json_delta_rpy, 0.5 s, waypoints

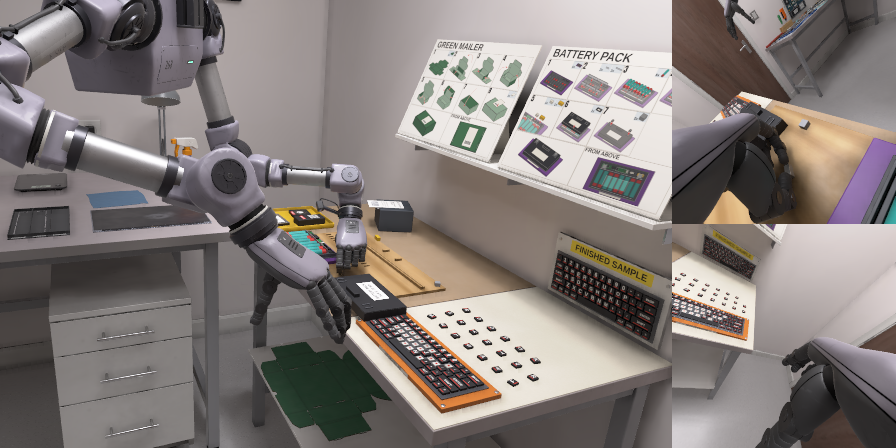R 419 -479 215, 0 0 -100, 100 0 0, 96, tips 15 -12 123, 26 105 124, 5 106 125, -16 106 122, -40 102 103. L 434 173 14, 0 -3 -100, -13 99 -3, 3, tips 15 -32 108, 22 -57 110, 5 -43 73, -11 -40 65, -27 -38 59. Base. Camera 517 -1169 593, -7 95 -32, 99 10 6

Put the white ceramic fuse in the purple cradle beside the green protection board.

{"right": {"position": {"x": 0.0, "y": -0.3, "z": 0.1}, "thumb": {"thumb_x": 0.0, "thumb_y": 0.1, "thumb_z": 0.0}}, "left": {"position": {"x": -0.7, "y": 1.8, "z": 12.5}, "grip": 0.01, "thumb": {"thumb_x": 1.0, "thumb_y": -5.0, "thumb_z": -2.0}, "index": {"index_x": 0.0, "index_y": 5.0, "index_z": -2.0}, "middle": {"middle_x": 0.0, "middle_y": 0.0, "middle_z": -5.9}, "ring": {"ring_x": -0.1, "ring_y": 0.0, "ring_z": -6.1}, "little": {"little_x": -0.1, "little_y": 0.0, "little_z": -4.6}}, "base": {"forward": 0.8, "left": -0.4, "turn_left": 0.0}}
